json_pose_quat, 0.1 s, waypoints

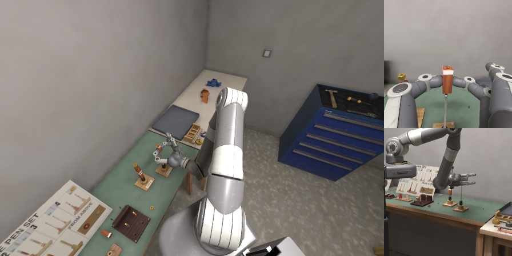R 556 43 1118, 87 50 0, 50 -87 -1, 15, tips 0 -21 157, 30 95 177, 0 17 159, -30 95 177. Base. Camera 10 118 1835, 60 -33 -73, -48 -88 0
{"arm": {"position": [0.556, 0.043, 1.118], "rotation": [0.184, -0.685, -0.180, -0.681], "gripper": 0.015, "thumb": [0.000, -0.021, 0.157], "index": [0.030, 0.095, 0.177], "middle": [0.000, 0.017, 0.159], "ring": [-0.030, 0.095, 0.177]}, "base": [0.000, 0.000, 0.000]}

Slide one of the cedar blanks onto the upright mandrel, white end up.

{"arm": {"position": [0.556, 0.042, 1.111], "rotation": [0.186, -0.684, -0.184, -0.681], "gripper": 0.001, "thumb": [0.000, -0.016, 0.155], "middle": [0.000, 0.009, 0.155]}, "base": [0.000, 0.000, 0.001]}
